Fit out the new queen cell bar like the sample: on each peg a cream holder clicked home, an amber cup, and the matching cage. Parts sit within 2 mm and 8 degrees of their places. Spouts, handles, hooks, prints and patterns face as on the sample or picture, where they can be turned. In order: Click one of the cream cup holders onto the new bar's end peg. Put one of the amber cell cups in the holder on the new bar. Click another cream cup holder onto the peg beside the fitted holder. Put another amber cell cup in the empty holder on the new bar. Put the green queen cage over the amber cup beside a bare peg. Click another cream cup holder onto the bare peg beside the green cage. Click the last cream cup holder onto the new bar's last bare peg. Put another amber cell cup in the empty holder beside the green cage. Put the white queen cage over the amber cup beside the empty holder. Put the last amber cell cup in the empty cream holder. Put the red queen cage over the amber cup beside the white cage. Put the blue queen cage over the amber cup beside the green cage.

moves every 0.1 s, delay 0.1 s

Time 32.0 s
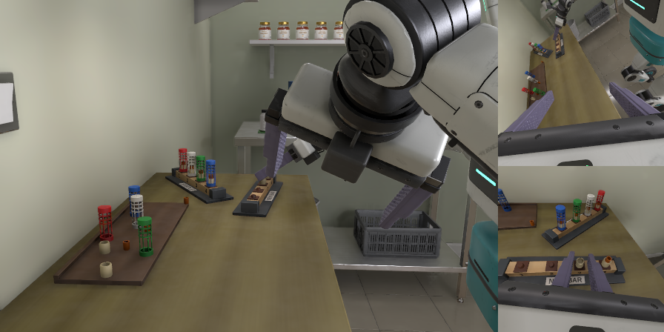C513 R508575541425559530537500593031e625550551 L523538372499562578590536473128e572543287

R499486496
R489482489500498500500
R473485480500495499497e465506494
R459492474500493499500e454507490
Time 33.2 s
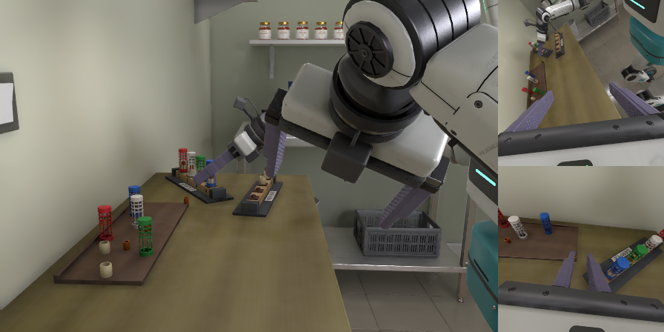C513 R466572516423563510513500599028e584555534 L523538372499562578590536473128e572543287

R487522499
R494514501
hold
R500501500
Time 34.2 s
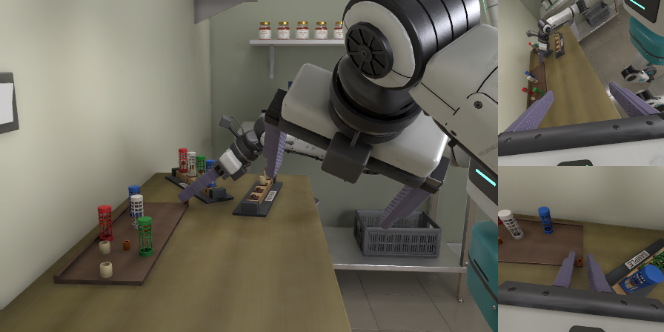C513 R459581513422562510513500599028e580559530 L523538372499562578590536473128e572543287

hold
hold
hold
R500499501
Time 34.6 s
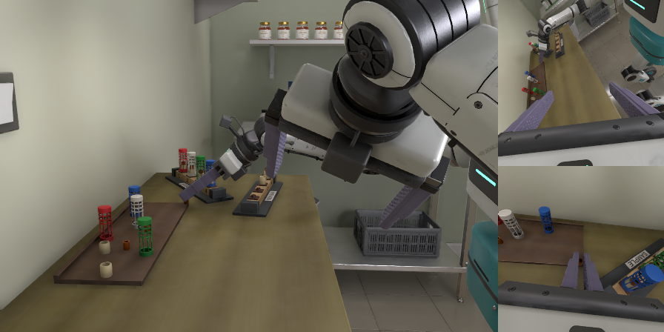C513 R459582514422562510513500599011e580559530 L523538372499562578590536473128e572543287

R502491501
R506482503
R517477509500501500500
R529478517500503499500
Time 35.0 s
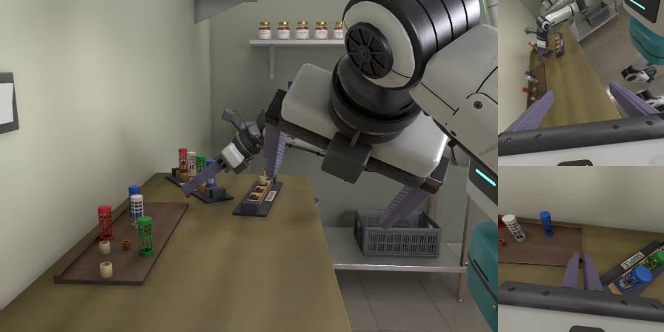C513 R461576515422562510513500599011e581558531 L523538372499562578590536473128e572543287

R537481522500506500500
R542486524500508500500
R544490525500508499500
R545491526499507499500
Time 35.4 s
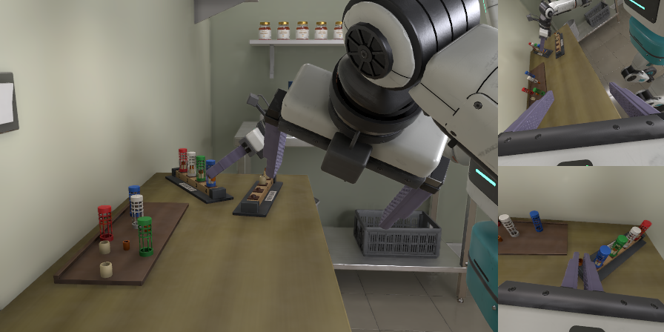C513 R480568526423561519524500597011e596554542 L523538372499562578590536473128e572543287

R545492526499508499500e539488519
R545494526500508499500e539487516
R543498525500507499500
R539502522500506500500
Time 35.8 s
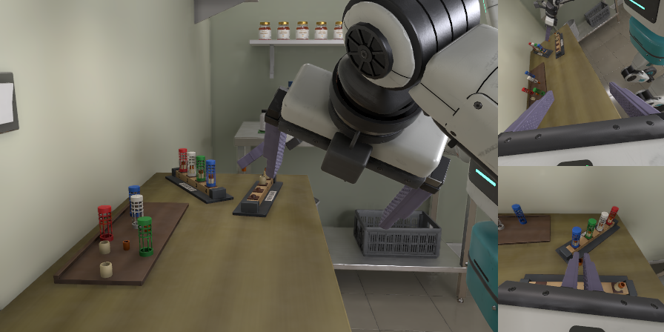C513 R497565536426561526533500594011e608551548 L523538372499562578590536473128e572544287

R527508515
R514511508500501499500
R506508504
hold
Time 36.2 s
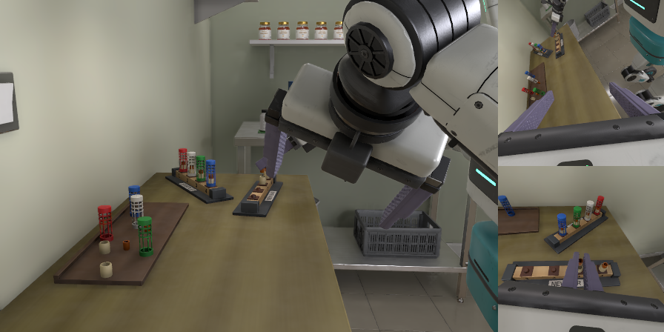C513 R507569541427562529537500593011e622548551 L523538372499562578590536473128e572543287

R500500500
hold
R499501500
R500503500
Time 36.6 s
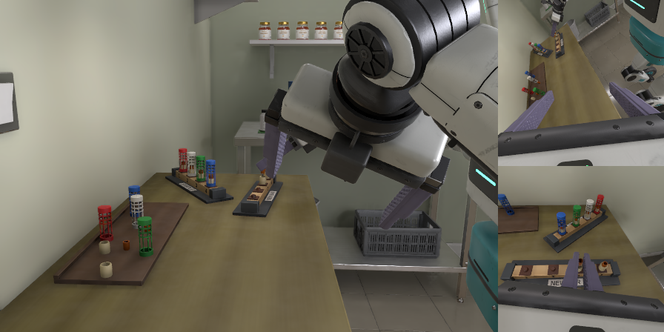C513 R508569541427562529537500593011e623548551 L523538372499562578590536473128e572543287

R500505499500501501500
R500506500
R500506500
R500507500499500499500
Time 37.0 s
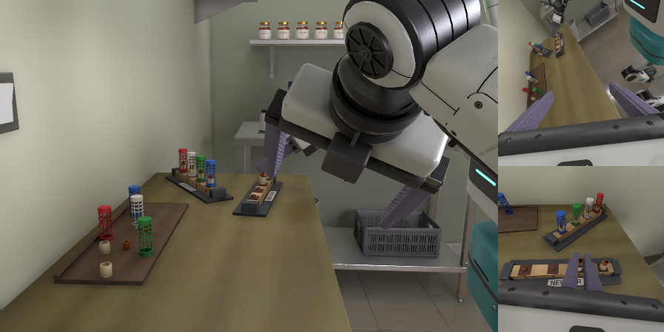C513 R508571541427561530538500593011e623549551 L523538372499562578590536473128e572543287

R500508500
R500511500499500498500
R500513500499500497500
hold
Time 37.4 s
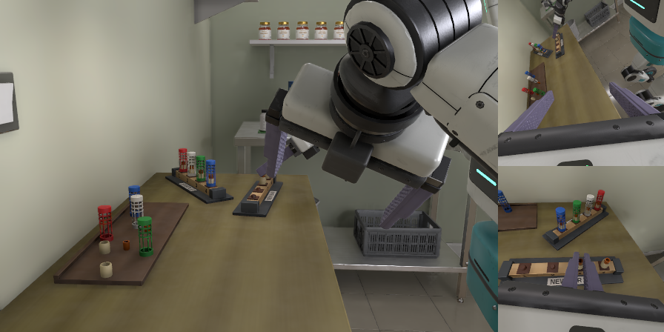C513 R508573541427562529538500593011e623549551 L523538371499562578589536473128e572543287

R500512500
R500512500499500497500
hold
R500511500
R500507500500500499500
R499503500500500500513
R499502500500500500500
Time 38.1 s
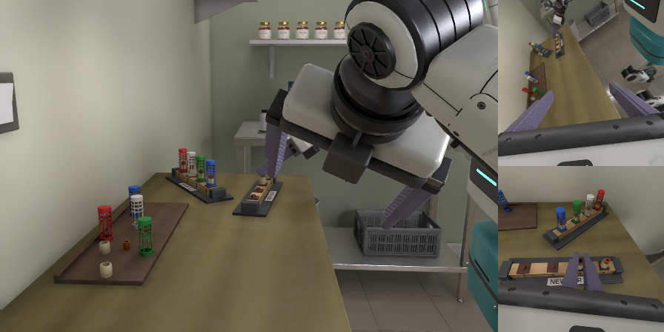C513 R508573541427562530538500593011e623549551 L523538371499562578590536473128e572543287

hold
hold
hold
hold
